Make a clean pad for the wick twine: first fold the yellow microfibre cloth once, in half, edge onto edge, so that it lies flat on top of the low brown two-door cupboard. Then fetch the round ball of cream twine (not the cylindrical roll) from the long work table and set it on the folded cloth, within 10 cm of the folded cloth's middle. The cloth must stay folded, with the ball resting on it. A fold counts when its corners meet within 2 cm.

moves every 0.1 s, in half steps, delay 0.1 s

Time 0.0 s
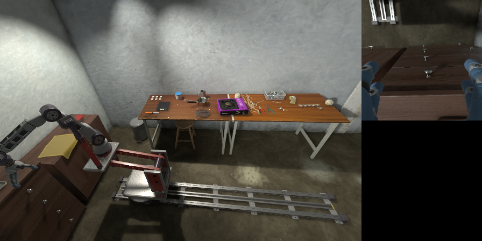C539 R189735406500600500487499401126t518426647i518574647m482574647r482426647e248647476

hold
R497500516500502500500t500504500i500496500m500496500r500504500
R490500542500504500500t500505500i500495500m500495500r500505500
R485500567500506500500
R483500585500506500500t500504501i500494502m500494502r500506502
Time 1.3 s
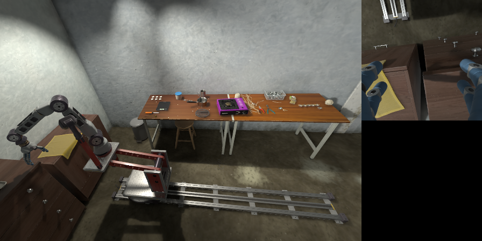C539 R177736457500600499475499403120t518432647i518567647m482567647r482433647e256640498

R470514591502506500500
R468518591502506500500
R466522591502506500500
R465528587502506500500
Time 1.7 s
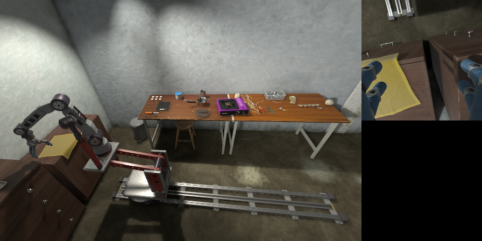C539 R172739475500600499471499404120t518432647i518568647m482568647r482432647e255640501

R463532585502506500500
R461534583500506500500
R459536580500506500500
R459536580502506502500
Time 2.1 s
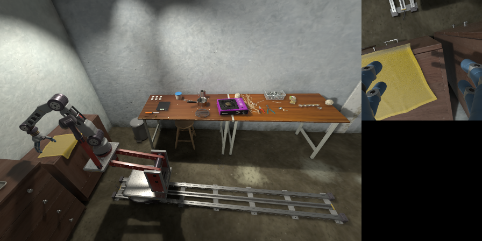C539 R163746493501600499467499406120t518432647i518568647m482568647r482432647e248642504

R461534577502506500500
R465532571502506500500
R474524549
hold
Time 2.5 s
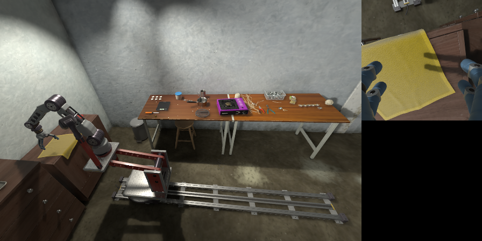C539 R154754510501600500463500407120t518432647i518568647m482568647r482432647e236645509

R498500502
hold
hold
R490512506500502500500
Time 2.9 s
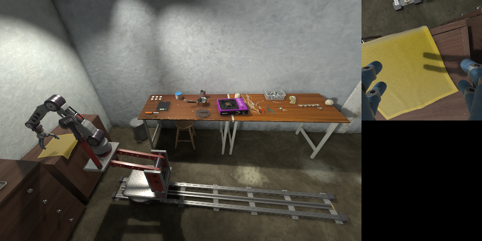C539 R154754511500600500463500407120t518432647i518568647m482568647r482432647e236645509

R475530517
R463544525500502500500
R459550528
R457552528500502500500
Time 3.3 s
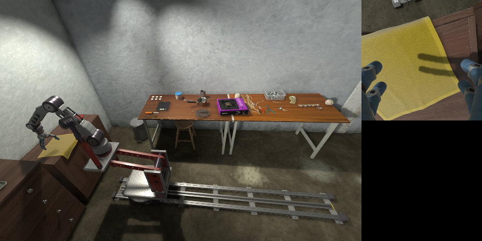C539 R148761515500600500462500408120t518432647i518568647m482568647r482432647e230648510

R457552528
R457552528500502502500
R457554528500502502500
R461552527
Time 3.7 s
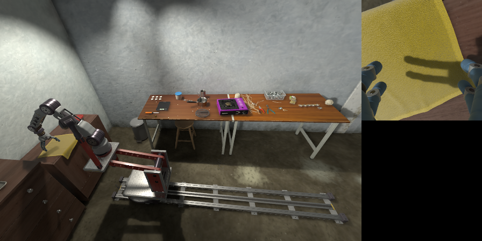C539 R139773521500600500460500408120t518432647i518568647m482568647r482432647e217655513

R463552525500502500500
R473546517
R486542511500502500500
R492530506502502502500
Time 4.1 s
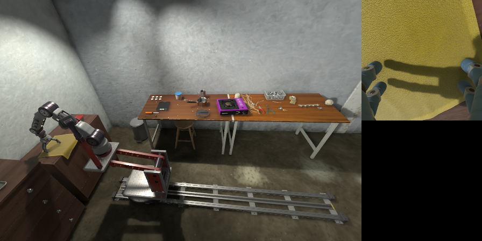C539 R132784525501600500459500409120t518432647i518568647m482568647r482432647e207663516

R496524502502502502500
R500516498500502500500
Rt500501500
R502514500
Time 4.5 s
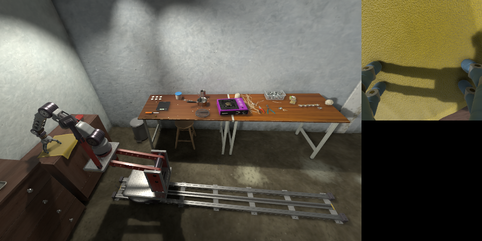C539 R131787526500600500458500409122t518431646i518568646m482568646r482431646e204666517

hold
Rt500502500
R498510500500504500500t500502501r500501501
R492504502500508500500m500499501
R482502507500510498500t500503501
R472502511500510498500i500499501
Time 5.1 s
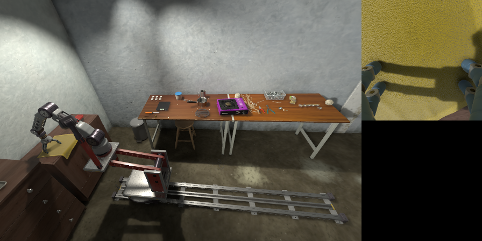C539 R130786526500600500455500411121t518431647i518569646m482569646r482431647e203667517

R463502515500510500500r500502500
R457504516500510500500m500498500
R455504518500510500500
R455504518500510500500
